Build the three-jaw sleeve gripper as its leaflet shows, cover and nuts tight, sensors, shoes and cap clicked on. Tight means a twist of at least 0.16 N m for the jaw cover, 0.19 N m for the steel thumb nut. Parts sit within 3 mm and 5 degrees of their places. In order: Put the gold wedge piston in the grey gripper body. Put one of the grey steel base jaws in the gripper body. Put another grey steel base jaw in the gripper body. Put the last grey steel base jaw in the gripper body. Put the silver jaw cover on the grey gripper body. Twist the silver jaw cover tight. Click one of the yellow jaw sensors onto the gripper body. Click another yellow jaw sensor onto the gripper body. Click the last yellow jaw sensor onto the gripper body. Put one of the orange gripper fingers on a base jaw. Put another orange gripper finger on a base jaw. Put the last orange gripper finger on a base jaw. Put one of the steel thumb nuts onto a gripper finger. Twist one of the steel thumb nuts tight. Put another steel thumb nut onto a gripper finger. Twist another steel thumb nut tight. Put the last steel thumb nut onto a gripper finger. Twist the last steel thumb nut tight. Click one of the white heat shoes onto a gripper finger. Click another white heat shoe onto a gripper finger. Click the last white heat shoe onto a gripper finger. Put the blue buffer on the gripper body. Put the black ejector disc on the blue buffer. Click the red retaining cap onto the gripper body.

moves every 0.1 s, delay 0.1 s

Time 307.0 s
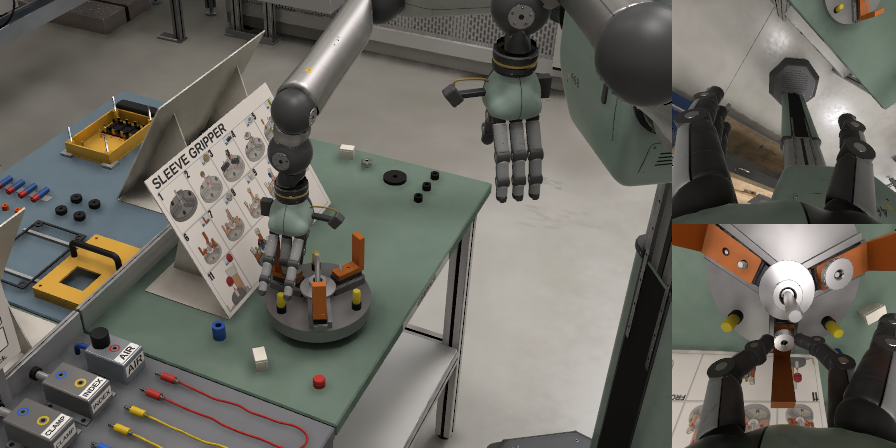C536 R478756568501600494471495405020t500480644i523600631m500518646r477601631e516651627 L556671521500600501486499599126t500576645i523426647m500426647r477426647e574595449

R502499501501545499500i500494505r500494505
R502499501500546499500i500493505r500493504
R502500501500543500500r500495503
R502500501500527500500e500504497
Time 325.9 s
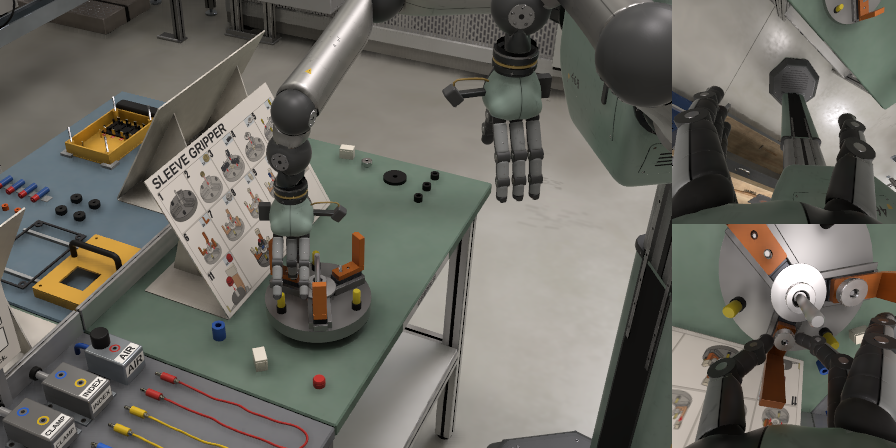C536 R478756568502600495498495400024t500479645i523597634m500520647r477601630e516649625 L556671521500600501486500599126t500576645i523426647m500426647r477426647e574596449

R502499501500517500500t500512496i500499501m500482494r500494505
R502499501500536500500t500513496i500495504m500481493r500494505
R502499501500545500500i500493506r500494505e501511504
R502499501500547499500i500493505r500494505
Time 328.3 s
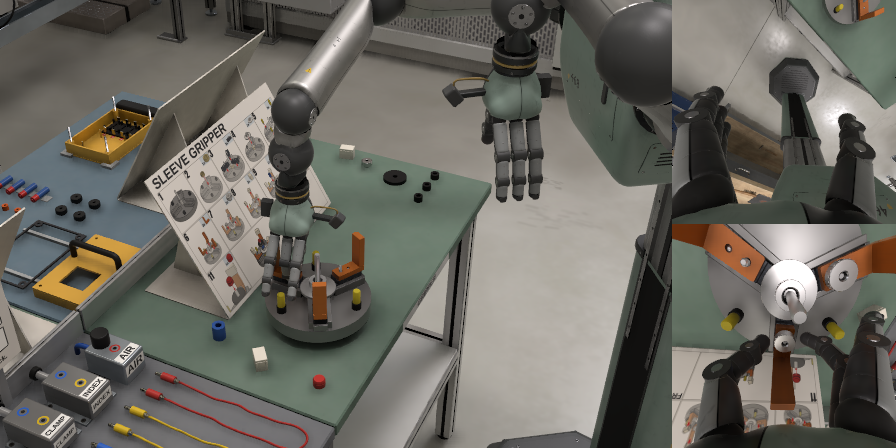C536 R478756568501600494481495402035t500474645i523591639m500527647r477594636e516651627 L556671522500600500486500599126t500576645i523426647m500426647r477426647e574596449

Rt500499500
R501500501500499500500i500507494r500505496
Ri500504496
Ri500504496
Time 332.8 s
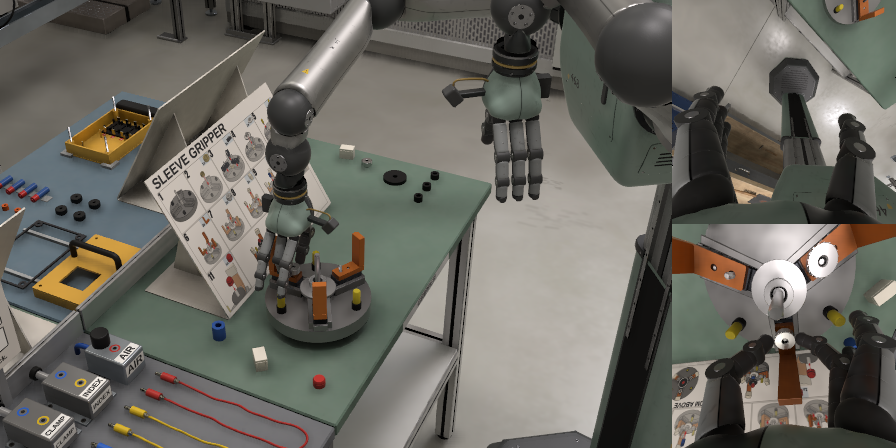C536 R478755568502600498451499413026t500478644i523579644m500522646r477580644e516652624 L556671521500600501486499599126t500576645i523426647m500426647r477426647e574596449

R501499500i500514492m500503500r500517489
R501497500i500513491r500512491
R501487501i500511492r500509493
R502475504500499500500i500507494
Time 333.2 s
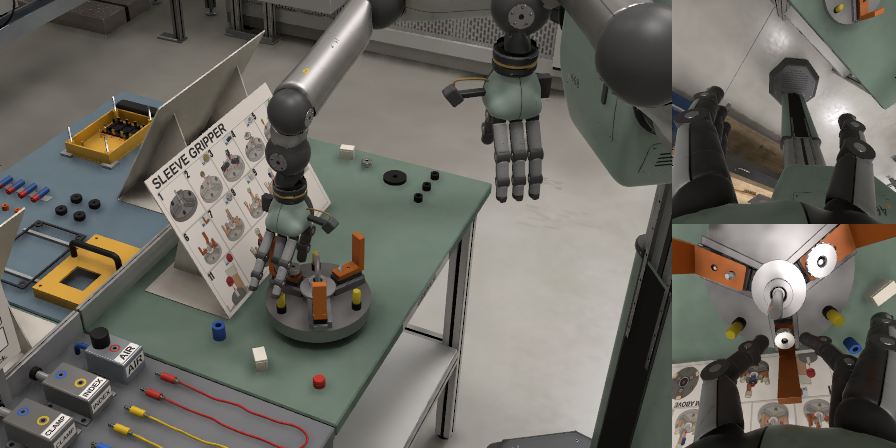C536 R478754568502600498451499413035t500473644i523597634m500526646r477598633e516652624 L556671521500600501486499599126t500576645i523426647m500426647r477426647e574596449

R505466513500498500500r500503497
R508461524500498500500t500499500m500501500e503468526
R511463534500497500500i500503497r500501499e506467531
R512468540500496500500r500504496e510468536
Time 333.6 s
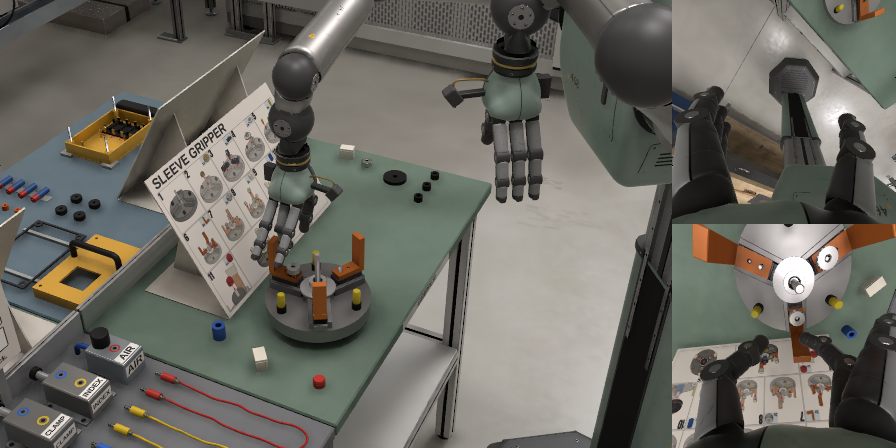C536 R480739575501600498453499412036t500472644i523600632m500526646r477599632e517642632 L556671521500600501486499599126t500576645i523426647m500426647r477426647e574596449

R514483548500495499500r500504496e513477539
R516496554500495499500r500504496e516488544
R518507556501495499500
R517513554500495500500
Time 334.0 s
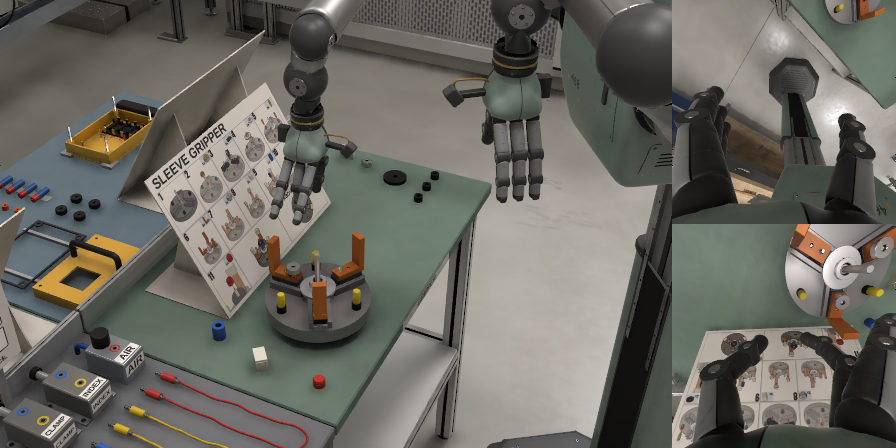C536 R486734596502600498460499408037t500472644i523600632m500527647r477600632e523632651 L556671521500600501486499599126t500576645i523426647m500426647r477426647e574596449

R517515554500495500500
R518515554501495500500
R518514553501495500500
R519514553501494500500
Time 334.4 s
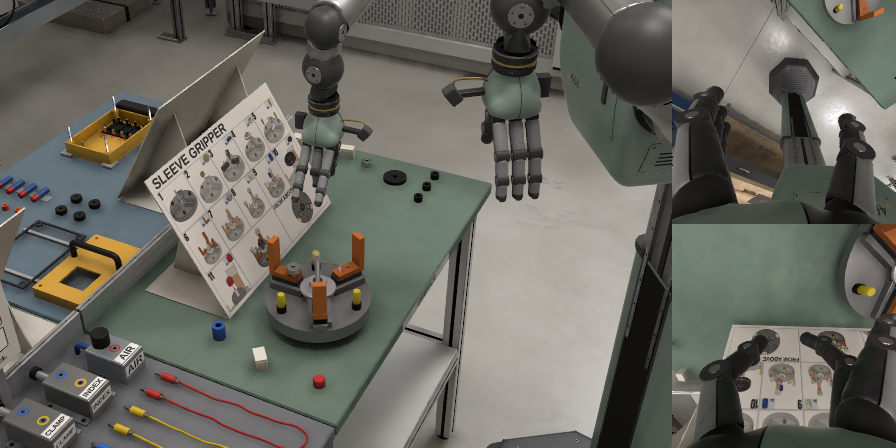C536 R493740620501600498467499406037t500472644i523600631m500527647r477600632e532635670 L556671522500600501486500599126t500576645i523426647m500426647r477426647e574596449

R518514553500494500500
R518514553500495500500
R518515552501495500500e532516529
R518515552501495500500e534517528
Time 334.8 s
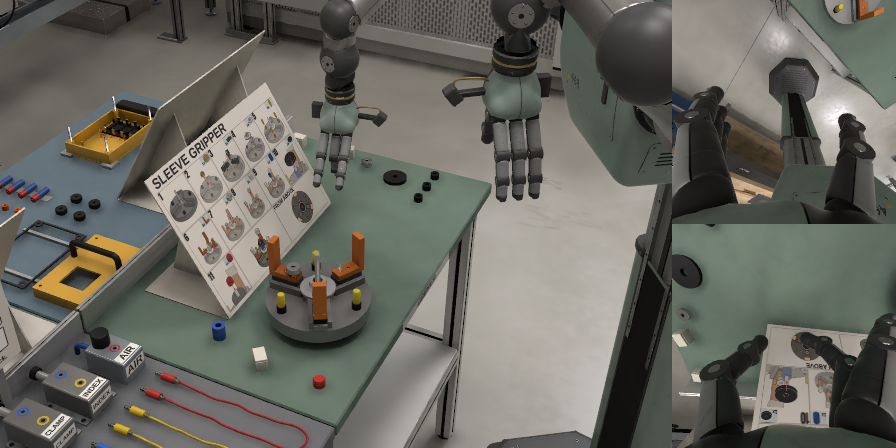C536 R501747643501600498475498403037t500472644i523600631m500527647r477600632e546639686 L556671522500600500486500599126t500576645i523426647m500426647r477426647e574596449

R518514552501495500500
R518514553501495500500
R518515552500495500500
R517515552500495500500
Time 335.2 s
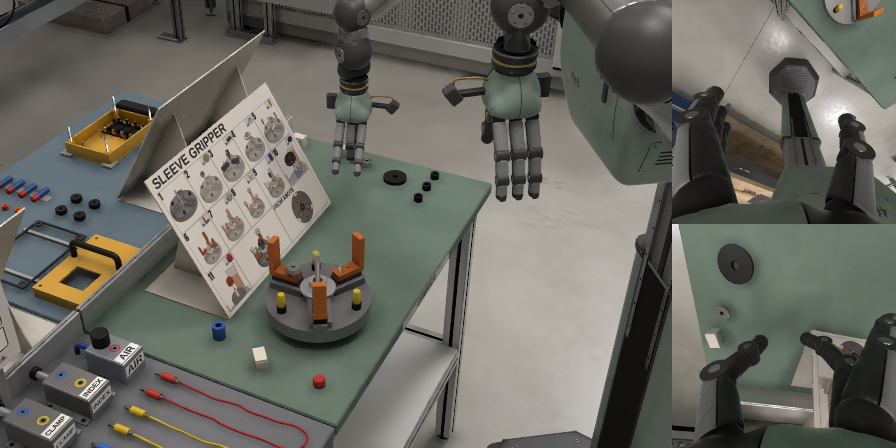C536 R508754666501600499483499402037t500472644i523600631m500527647r477600632e562645697 L556671522500600500486500599126t500576645i523426647m500426647r477426647e574596449

R516517552501495500500
R515519548501495500500
R512520536500496501500
R508518522500498501500
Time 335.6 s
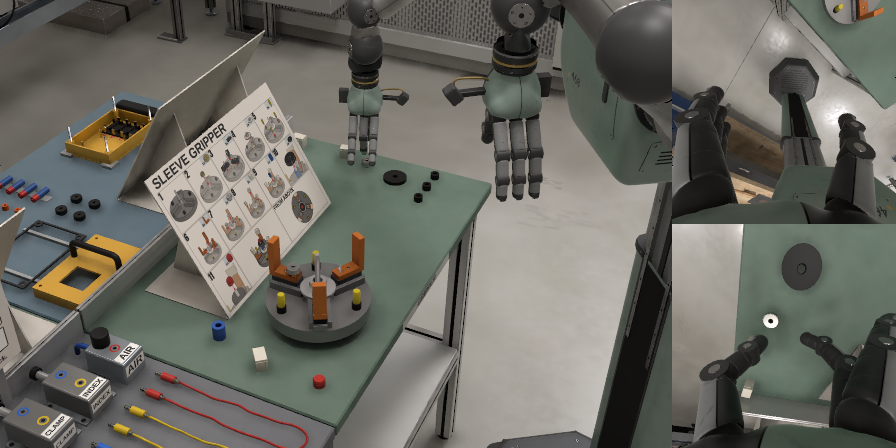C536 R514762688501600499490499401037t500472644i523600631m500527647r477600632e572649702 L556671522500600500486500599126t500576645i523426647m500426647r477426647e574596449

R504513510501499500500
R501508501e496507497
R501504498e498505499
hold
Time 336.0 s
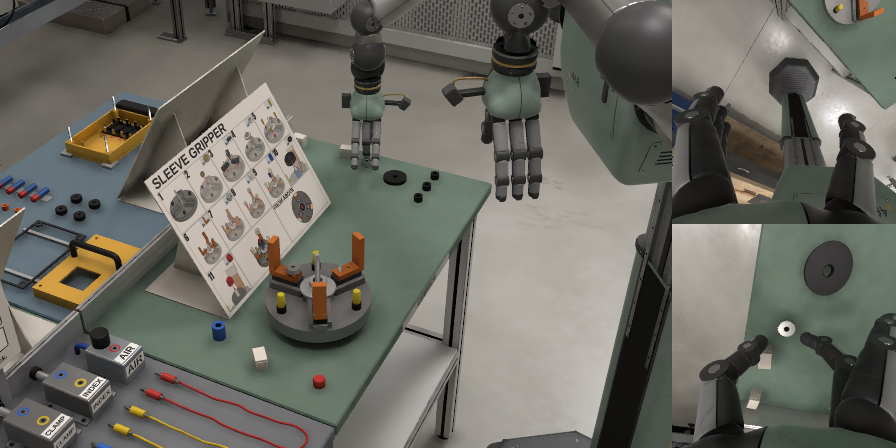C536 R515768692501600499492499400037t500472644i523600631m500527647r477600632e573651702 L556671522500600500486500599126t500576645i523426647m500426647r477426647e574596449

hold
hold
hold
hold
R500499498
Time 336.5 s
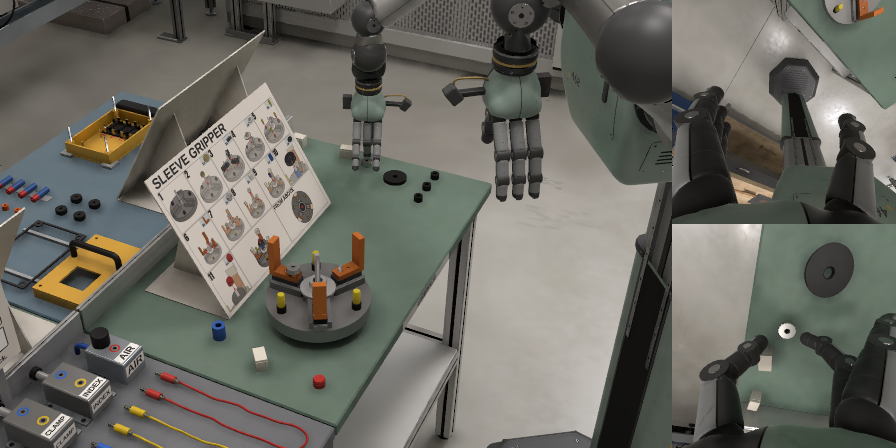C536 R515768692501600499491499400037t500472644i523600631m500527647r477600632e573651702 L556671522500600500486500599126t500576645i523426647m500426647r477426647e574596449

R500499497
hold
hold
hold
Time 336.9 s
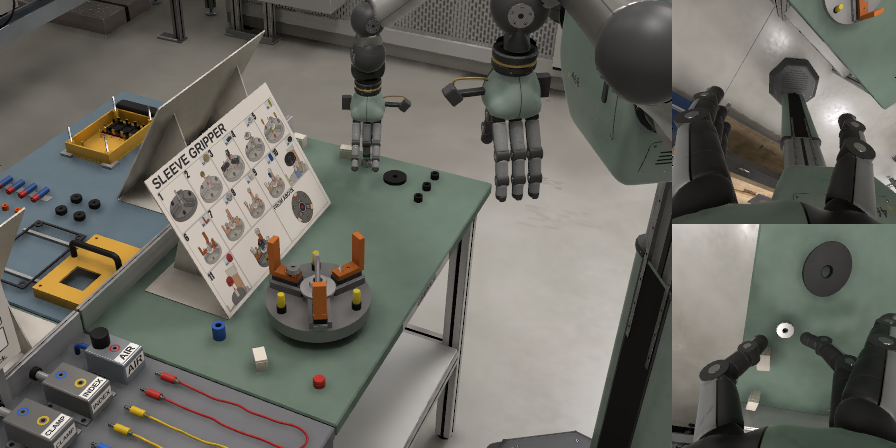C536 R515768692501600499491499400037t500472644i523600631m500527647r477600632e572651702 L556671522500600500486500599126t500576645i523426647m500426647r477426647e574596449

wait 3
R501504499
R501510498499499500500
R501513498
R500512499
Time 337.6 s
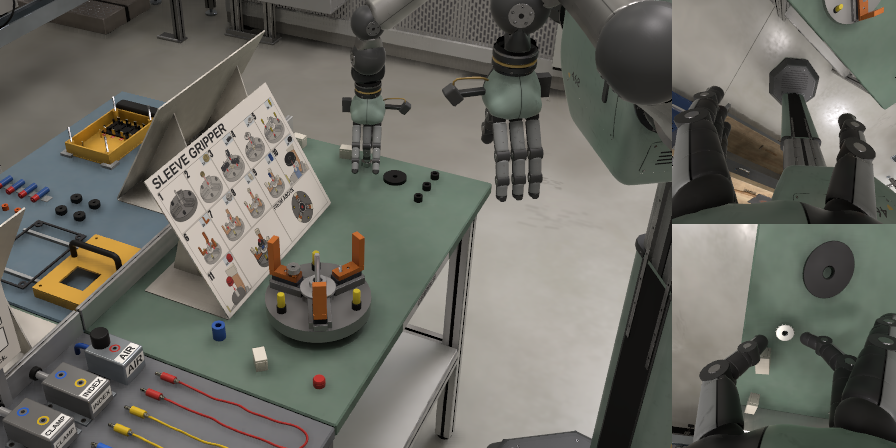C536 R515770691501600498492499400037t500472644i523600631m500527647r477600632e571652701 L556671522500600500486500599126t500576645i523426647m500426647r477426647e574596449

R500509499
R501506500t500501500i500503498m500498500r500503497
R501503499500501501500t500504500m500495500
Rt500508500m500492500
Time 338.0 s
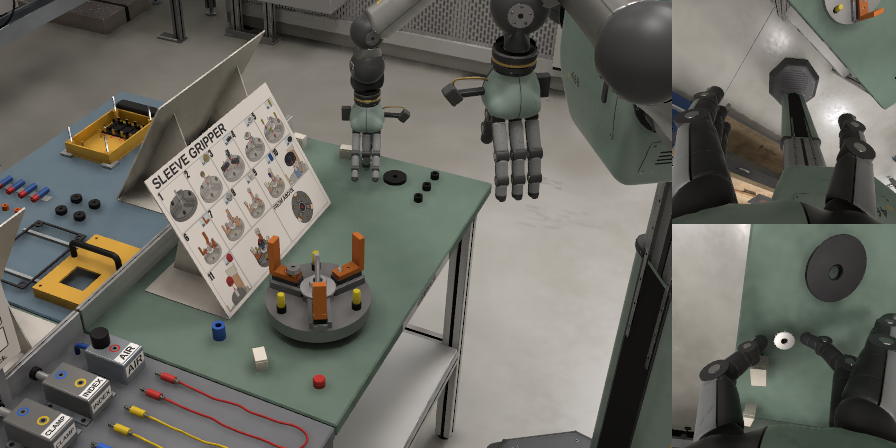C536 R514775691501600498492498400037t500472644i523601631m500526647r477600632e569653700 L556671522500600500486500599126t500576645i523426647m500426647r477426647e574596449

Rt500510500m500490500r500503497
R501499500500499500500t500504500m500495500
Rt500504501m500495500
Rt500502499i500499501m500494498r500503497
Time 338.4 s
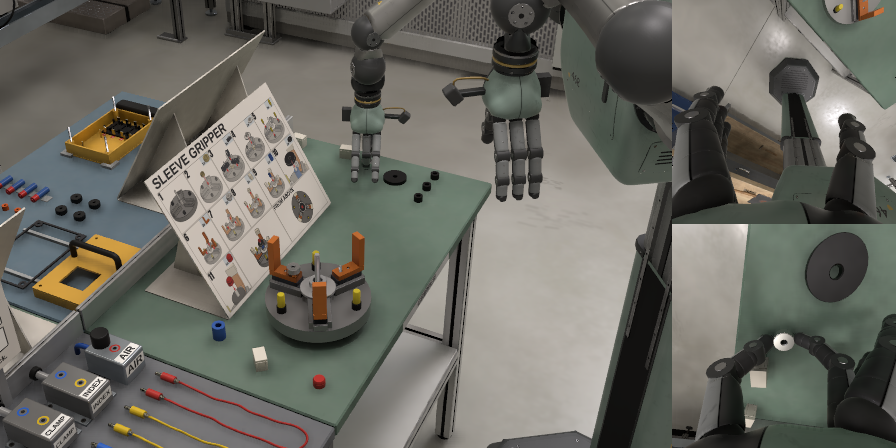C536 R515776691501600498492498400022t500479645i523602629m500519647r477599632e569653700 L556671522500600500486500599126t500576645i523426647m500426647r477426647e574596449

Rt500506498i500494505m500488496r500500499
Rt500509496m500483493r500497503
Ri500494505r500495504
Rt500511497i500494505m500484494r500495504
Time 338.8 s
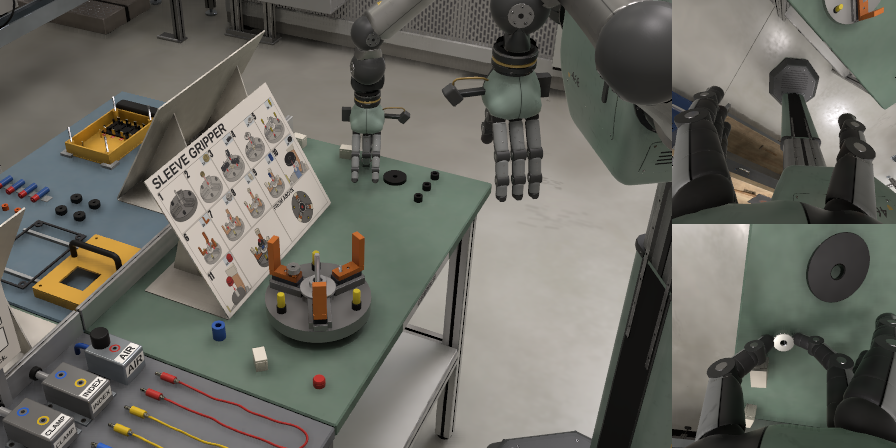C536 R515776691501600498492498400020t500480644i523598633m500517646r477596635e569653700 L556671522500600500486500599126t500576645i523426647m500426647r477426647e574596449

R501497499i500493505r500495503
R501493498i500493505r500496503
R500484490500498500500i500493504r500497502
R498473475500493500500t500510496i500493504r500496503
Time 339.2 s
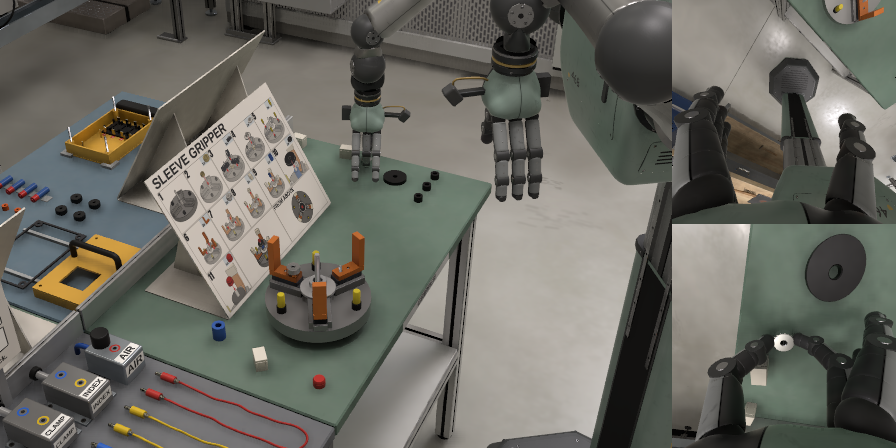C536 R515775691501600498492498400019t500480645i523591638m500517646r477590639e569653700 L556671522500600500486500599126t500576645i523426647m500426647r477426647e574596449

R496468460500489500500i500494504r500498501
R496471450500487500500i500493503
R495476446500486500500
R494479445500485500500i500498501r500503498e476494490
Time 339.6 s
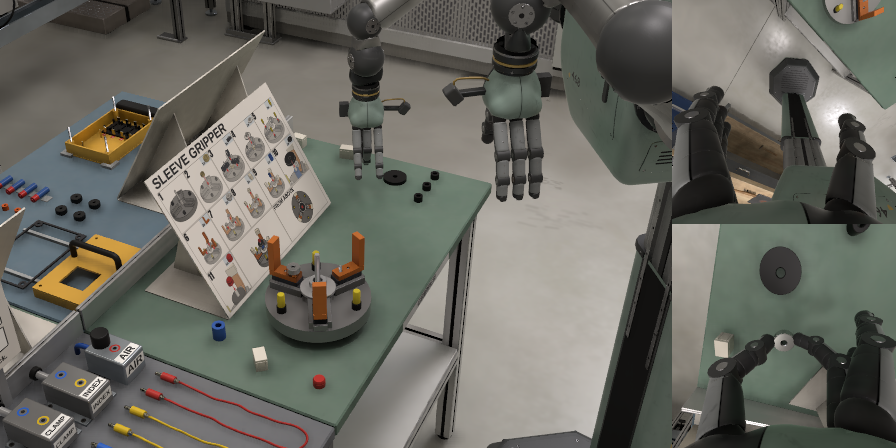C536 R513762673500600498509498400019t500480645i523582644m500517646r477585643e570651701 L556671522500600500486500599126t500576645i523426647m500426647r477426647e574596449

R494480445500485500500i500497501e473493487
R494479445500485500500e470494484
R495480445500485500500e468495481
R494480444499485500500e466493478
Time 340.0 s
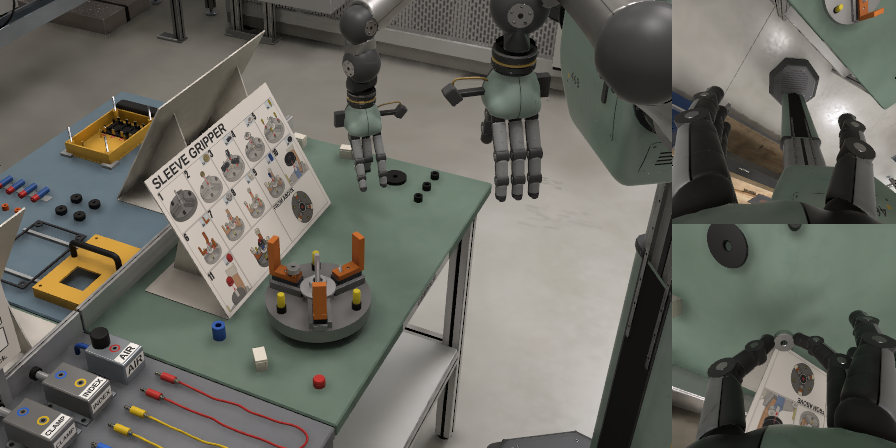C536 R510753649500600498532498405019t500480644i523578645m500517646r477586642e559648696 L556671522500600500486500599126t500576645i523426647m500426647r477426647e574596449

R494480445499485500500e466492475
R493480446500485500500e464491469
R493480445500485499500e463491465
R493479444499485500500e466490463
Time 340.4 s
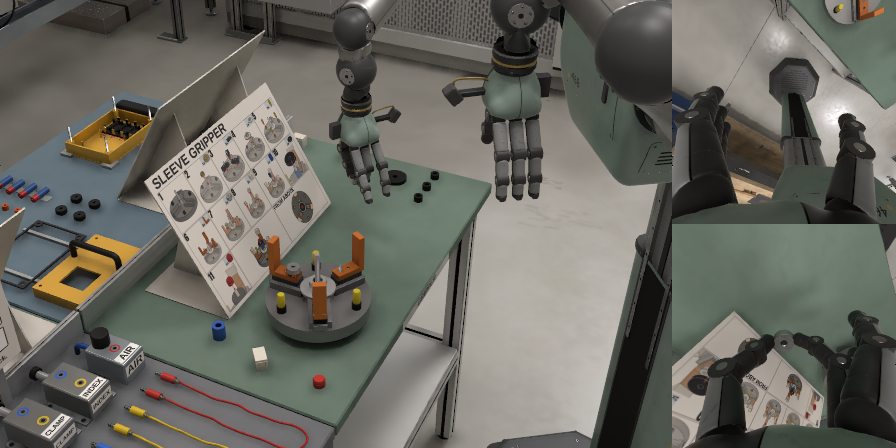C536 R507745626501600498553498415019t500480644i523577645m500517646r477586642e544645685 L556671522500600500486500599126t500576645i523426647m500426647r477426647e574596449

R494480445499485500500e469491462
R494479444500485500500e469481457
R494481445500485500500e471479451
R494483445500485500500e475485451
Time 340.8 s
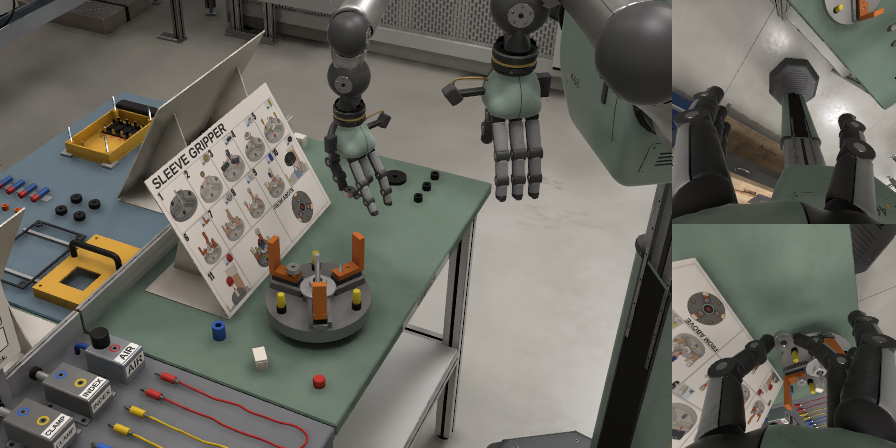C536 R504736602502600498571498430019t500480644i523577645m500517646r477586642e530639668 L556671522500600500486500599126t500576645i523426647m500426647r477426647e574596449

R494489442499484500500e478492450
R494498443499484501500e481498447
R496512451499487501500
R498528466500491500500
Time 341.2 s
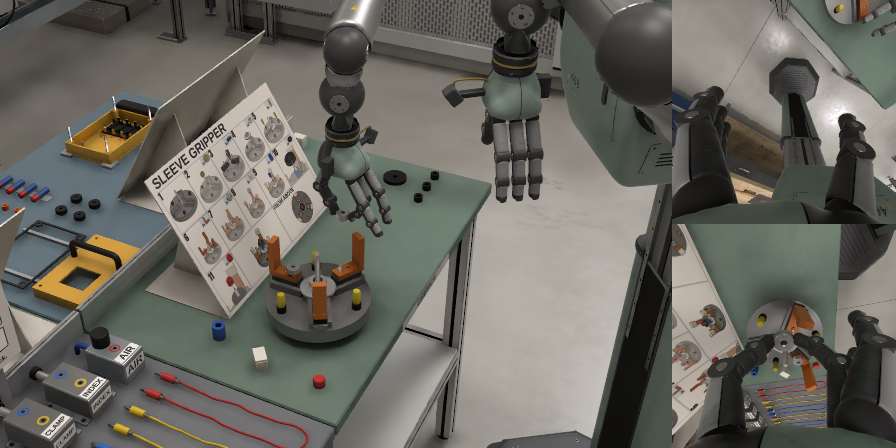C536 R501734577502600498586498448019t500480644i523577645m500517646r477586642e520634646 L556671521500600500486500599126t500576645i523426647m500426647r477426647e574596449

R499535482500494501500
R500532493
R500523499
R501514501
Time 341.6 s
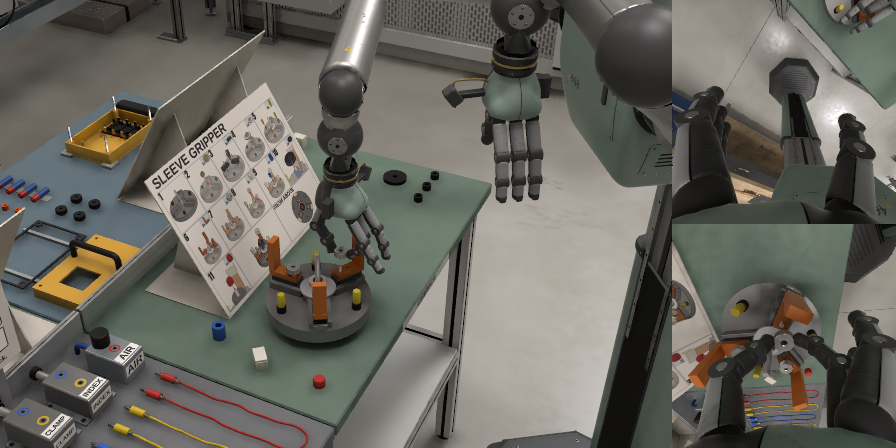C536 R500748569502600498589498455019t500480644i523577645m500517646r477586642e517642634 L556671521500600501486499599126t500576645i523426647m500426647r477426647e574596449

R501506501
hold
R501499500
hold
hold
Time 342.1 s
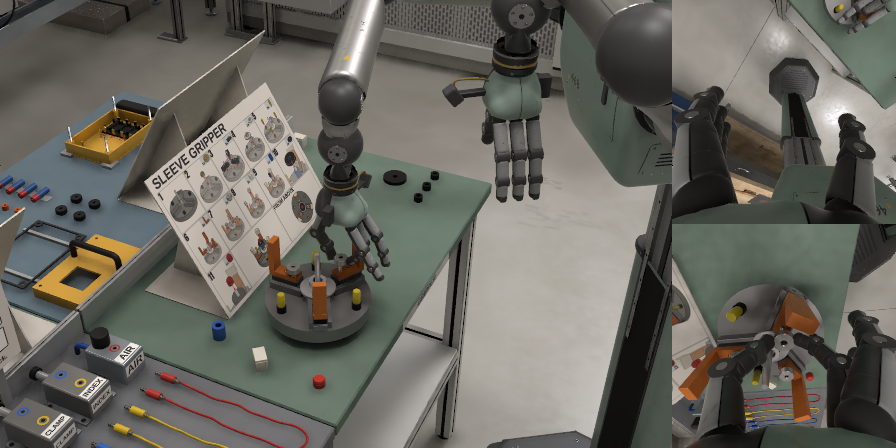C536 R500751569501600498589498454019t500480644i523577645m500517646r477586642e517645633 L556671521500600501486499599126t500576645i523426647m500426647r477426647e574596449

hold
R501499501
R501500502
hold
R502499502
hold
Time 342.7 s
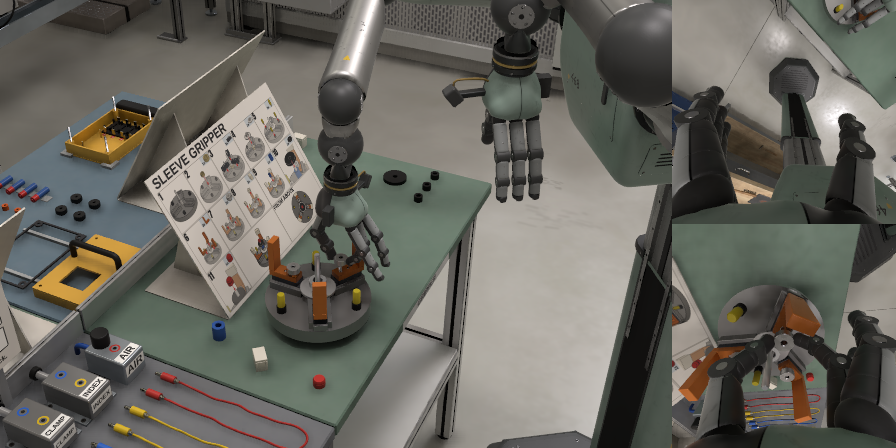C536 R500751570501600498589498454019t500480644i523577645m500517646r477586642e517645634 L556671521500600501486499599126t500576645i523426647m500426647r477426647e574596449

hold
hold
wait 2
R499501500501481500500
R498503500502466501500e498491488
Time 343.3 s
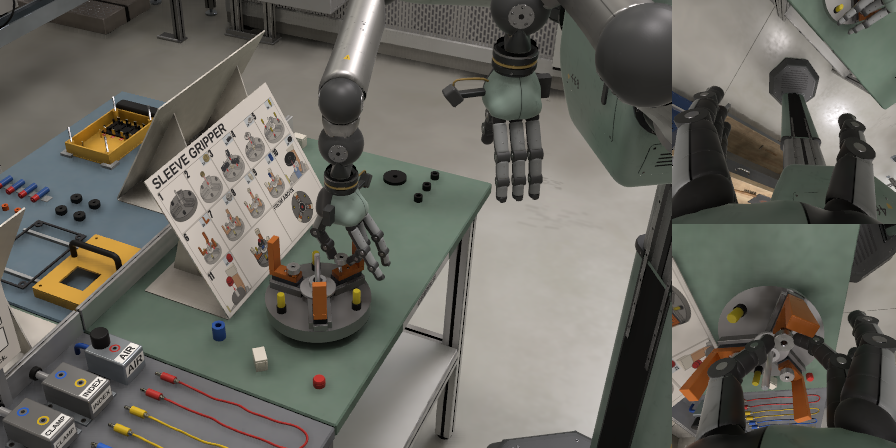C536 R500751570501600498590498457019t500480644i523577645m500517646r477586642e517645634 L556671521500600501486500599126t500576645i523426647m500426647r477426647e574596449

R499504500502474501500
R501504500
R502505501
R501504501
